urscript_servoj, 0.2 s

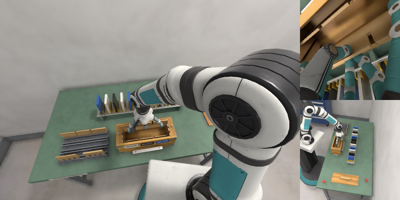R joints -43 11 129 -6 38 32, 370 267 156, 7 -2 -100, 96 26 6, 3, tips 0 -9 147, 90 -29 145, 6 8 147, -6 8 147, -90 -29 145. Torso joints 667. Base. Camera 16 198 826, 61 7 -79, 12 -99 0
servoj([-0.7470, 0.2000, 2.2440, -0.1018, 0.6641, 0.5593])
rq_move(250)
set_thumb([0.000, -0.009, 0.147])
set_index([0.090, -0.029, 0.145])
set_middle([0.006, 0.008, 0.147])
set_ring([-0.006, 0.008, 0.147])
set_little([-0.090, -0.029, 0.145])
set_torso([0.667])
set_base([0.000, 0.000, 0.0000])

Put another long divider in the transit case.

servoj([-0.7861, 0.1773, 2.3319, -0.2615, 0.5074, 0.7429])
rq_move(255)
set_thumb([0.000, 0.007, 0.137])
set_index([0.089, -0.029, 0.145])
set_middle([-0.005, -0.007, 0.135])
set_ring([0.001, -0.003, 0.140])
set_little([-0.089, -0.029, 0.145])
